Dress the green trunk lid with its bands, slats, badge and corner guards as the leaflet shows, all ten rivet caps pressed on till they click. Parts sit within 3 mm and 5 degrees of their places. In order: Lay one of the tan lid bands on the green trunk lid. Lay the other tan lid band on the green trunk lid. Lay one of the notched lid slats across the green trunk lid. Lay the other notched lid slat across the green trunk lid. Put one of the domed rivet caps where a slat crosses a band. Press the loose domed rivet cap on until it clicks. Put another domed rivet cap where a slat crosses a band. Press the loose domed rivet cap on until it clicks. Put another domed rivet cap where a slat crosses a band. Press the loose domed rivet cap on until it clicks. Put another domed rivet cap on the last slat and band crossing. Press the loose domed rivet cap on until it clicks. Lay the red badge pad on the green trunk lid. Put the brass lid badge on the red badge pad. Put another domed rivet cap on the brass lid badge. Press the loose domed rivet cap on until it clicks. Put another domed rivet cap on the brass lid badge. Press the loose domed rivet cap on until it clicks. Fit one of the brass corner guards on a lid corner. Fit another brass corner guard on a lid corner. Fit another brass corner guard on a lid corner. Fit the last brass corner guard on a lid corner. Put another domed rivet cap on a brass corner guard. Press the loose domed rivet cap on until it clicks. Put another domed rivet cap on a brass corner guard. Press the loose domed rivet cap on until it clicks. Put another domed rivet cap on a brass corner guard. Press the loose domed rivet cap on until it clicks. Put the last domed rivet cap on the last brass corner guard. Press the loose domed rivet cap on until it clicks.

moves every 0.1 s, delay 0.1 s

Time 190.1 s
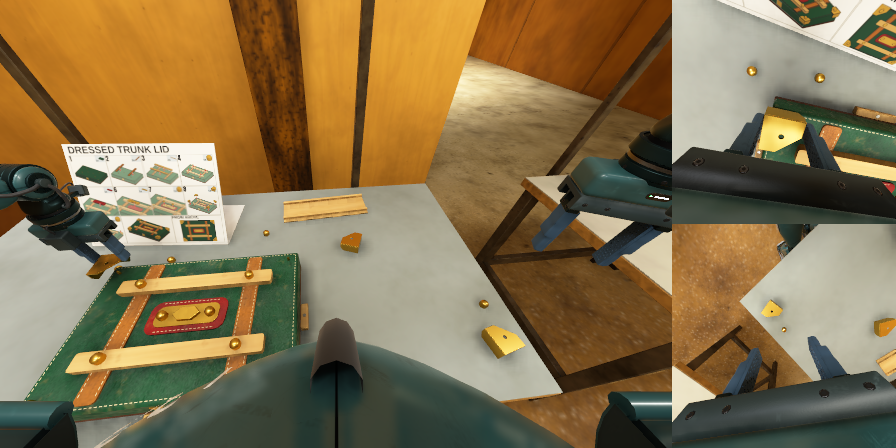C545 R586563299500600500406500534065e638532249 L369609327500600500599500511055e373535254 E500545

L501505501
L501506501
L500506500
L500505500
L500505500
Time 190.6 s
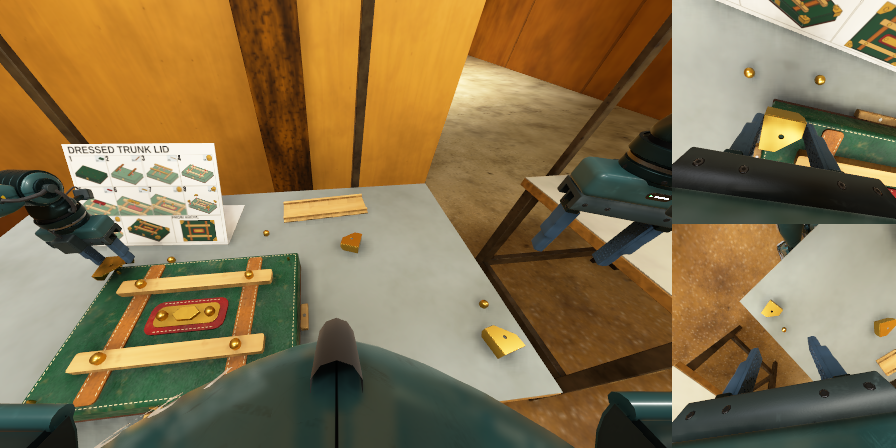C545 R586563299500600500406500534065e638532249 L370612328500600501599500511055e373536255 E500545

L500505500
L501505499
L501505499
L501505499
L500505500
